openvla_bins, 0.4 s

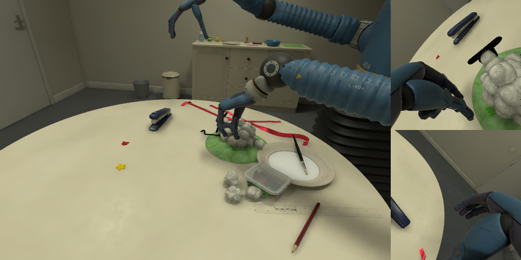R -24 -383 894, -2 88 48, -99 -9 14, 116, tips 15 -27 139, 23 111 142, 6 111 142, -11 111 137. L 113 13 692, -2 88 48, 93 19 -32, 8, tips 16 -25 144, 15 -61 142, 6 -34 81, -9 -32 70. Camera 433, 2 -88 -48

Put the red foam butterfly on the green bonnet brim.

128 128 128 128 128 128 255 128 128 128 128 128 128 128 128 128 128 128 128 80 126 138 128 127 127 17 128 128 128 128 128 128 128 128 128 128 128 128
